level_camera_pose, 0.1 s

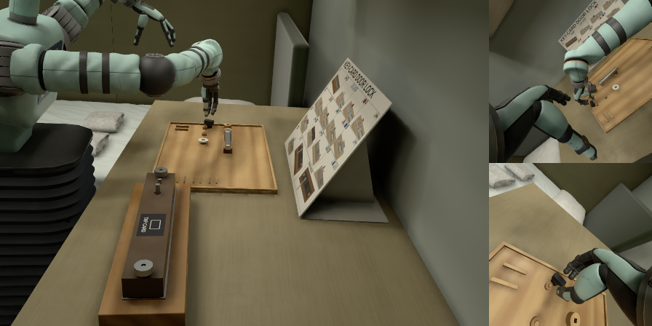R -87 445 1341, -5 99 -13, 28 14 95, 23, tips 13 22 104, 20 57 105, 5 57 105. L -247 243 1331, 0 100 0, -99 0 -12, 81, tips 13 10 103, 18 -89 104, 3 -90 105. Base. Camera 1327, 2 41 91, 100 -5 0
R478611585495599487528514595023t500500500i500500500m500500500 L438561583500600500401500488081t500500500i500500500m500500500 B500500500

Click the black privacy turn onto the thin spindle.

R479613588496599487533514594023
